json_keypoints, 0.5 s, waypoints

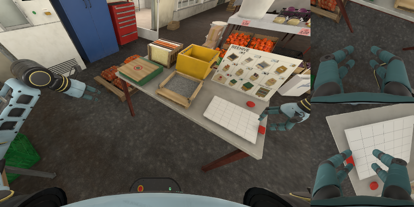R 399 -580 881, 7 26 -96, 76 61 23, 44, tips 19 -30 131, 19 30 131, -19 30 131, -19 -30 131. L 491 310 987, 48 -18 -86, -34 -94 0, 36, tips 19 26 131, 19 -26 131, -19 -26 131, -19 26 131. Base. Head 0 50. Camera 129 -1 1351, 64 0 -77, 0 -100 0
{"right": {"points": [390.6, -612.0, 996.4, 375.2, -599.9, 873.8, 423.6, -560.9, 888.2], "thumb": [18.6, -29.8, 131.0], "index": [18.6, 30.2, 131.2], "middle": [-18.6, 30.3, 131.2], "ring": [-18.6, -30.3, 131.2]}, "left": {"points": [433.5, 330.6, 1090.4, 481.8, 283.4, 987.4, 500.8, 335.8, 987.3], "thumb": [18.6, 26.0, 131.3], "index": [18.6, -25.9, 131.4], "middle": [-18.6, -26.1, 131.2], "ring": [-18.6, 26.1, 131.2]}, "base": [0.0, 0.0, 0.000], "head": [0.000, 0.873]}

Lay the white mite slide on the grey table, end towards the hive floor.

{"right": {"points": [384.5, -657.0, 960.5, 377.5, -665.3, 836.8, 417.4, -616.5, 847.8], "thumb": [18.6, -29.7, 131.3], "index": [18.6, 30.5, 131.6], "middle": [-18.6, 29.5, 131.6], "ring": [-18.6, -29.6, 131.6]}, "left": {"points": [433.5, 330.5, 1090.3, 481.8, 283.1, 987.3, 500.9, 335.8, 987.2], "thumb": [18.6, 25.6, 131.3], "index": [18.6, -26.0, 131.5], "middle": [-18.6, -26.0, 131.5], "ring": [-18.6, 26.0, 131.5]}, "base": [0.1, 0.0, 0.000]}
